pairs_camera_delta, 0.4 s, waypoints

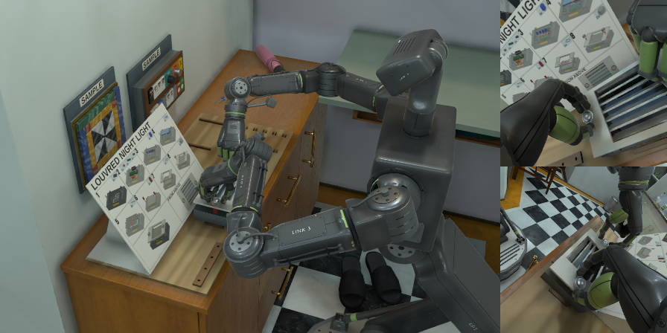R -37 -4 1798, -1 82 57, -12 57 -82, 24, tips 15 27 125, 24 66 126, 7 66 126, -10 40 65, -21 39 60. L -93 86 1672, -6 78 62, 96 22 -19, 25, tips 15 -27 124, 24 -67 125, 6 -67 125, -10 -41 66, -22 -39 60. Base. Camera 1181, 2 -80 -61

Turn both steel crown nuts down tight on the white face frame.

R: position x=-1 y=+1 z=+0 rotation rx=+0.3 ry=-27.9 rz=-21.2 grip=-23 thumb thumb_x=+2 thumb_y=+27 thumb_z=-9 index index_x=-2 index_y=-14 index_z=-4 middle middle_x=-1 middle_y=-14 middle_z=-5 ring ring_x=+0 ring_y=+0 ring_z=-3 little little_x=+0 little_y=+0 little_z=-3 | L: position x=+0 y=+1 z=+2 rotation rx=+0.3 ry=-28.1 rz=-21.1 grip=-19 thumb thumb_x=+2 thumb_y=-17 thumb_z=-5 index index_x=-1 index_y=+9 index_z=-2 middle middle_x=-1 middle_y=+11 middle_z=-3 ring ring_x=+0 ring_y=+0 ring_z=-1 little little_x=+1 little_y=+0 little_z=-2 | base forward=+0 left=+0 turn_left=+0.0
